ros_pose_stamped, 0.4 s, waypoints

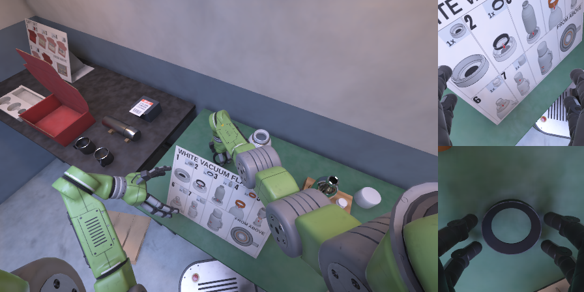R 610 -85 24, 0 0 -100, -95 -30 1, 73, tips 18 -44 146, 18 45 146, -18 44 147, -18 -44 147. L 371 123 234, 14 -69 -71, -99 -15 -5, 126, tips 18 74 147, 18 -74 147, -18 -74 147, -18 74 147. Base. Camera 105 -9 846, 57 -8 -82, -14 -99 0
right_pose: {position: {x: 0.6098, y: -0.0852, z: 0.0244}, orientation: {x: 0.808, y: -0.590, z: -0.001, w: 0.003}}
right_gripper: {position: 0.0730}
right_thumb: {thumb_x: 0.0184, thumb_y: -0.0444, thumb_z: 0.1464}
right_index: {index_x: 0.0184, index_y: 0.0446, index_z: 0.1465}
right_middle: {middle_x: -0.0184, middle_y: 0.0444, middle_z: 0.1465}
right_ring: {ring_x: -0.0184, ring_y: -0.0444, ring_z: 0.1465}
left_pose: {position: {x: 0.3710, y: 0.1228, z: 0.2345}, orientation: {x: 0.696, y: -0.610, z: 0.301, w: 0.230}}
left_gripper: {position: 0.1261}
left_thumb: {thumb_x: 0.0184, thumb_y: 0.0740, thumb_z: 0.1466}
left_index: {index_x: 0.0184, index_y: -0.0741, index_z: 0.1465}
left_middle: {middle_x: -0.0184, middle_y: -0.0741, middle_z: 0.1465}
left_ring: {ring_x: -0.0184, ring_y: 0.0741, ring_z: 0.1465}
base: {forward: 0.0000, left: 0.0000, turn_left: 0.000}

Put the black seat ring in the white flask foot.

right_pose: {position: {x: 0.6096, y: -0.0850, z: 0.0134}, orientation: {x: 0.808, y: -0.590, z: 0.002, w: 0.001}}
right_gripper: {position: 0.0749}
right_thumb: {thumb_x: 0.0184, thumb_y: -0.0461, thumb_z: 0.1464}
right_index: {index_x: 0.0184, index_y: 0.0460, index_z: 0.1465}
right_middle: {middle_x: -0.0184, middle_y: 0.0459, middle_z: 0.1470}
right_ring: {ring_x: -0.0184, ring_y: -0.0459, ring_z: 0.1470}
left_pose: {position: {x: 0.3705, y: 0.1228, z: 0.2346}, orientation: {x: 0.696, y: -0.610, z: 0.302, w: 0.230}}
